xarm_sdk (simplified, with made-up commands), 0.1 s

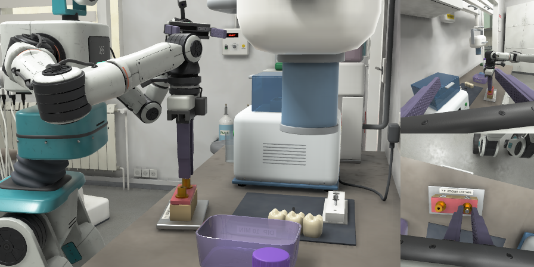R 394 -271 932, 0 0 -100, 10 100 0, 19. L 394 174 1230, 35 -93 -7, -93 -35 7, 128. Base. Camera 512 -1358 1203, -8 98 -17, 100 8 -1
right.set_servo_cartesian([394.4, -271.1, 931.7, 179.9, 0.1, 174.4])
right.set_gripper_position(128)
left.set_servo_cartesian([394.5, 174.5, 1229.7, 136.1, -84.5, -25.5])
left.set_gripper_position(850)
base.move(0.0, 0.0, 0.0)

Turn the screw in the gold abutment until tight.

right.set_servo_cartesian([394.2, -271.3, 931.7, 179.9, 0.1, 174.4])
right.set_gripper_position(2)
left.set_servo_cartesian([394.3, 174.7, 1229.8, 136.1, -84.5, -25.5])
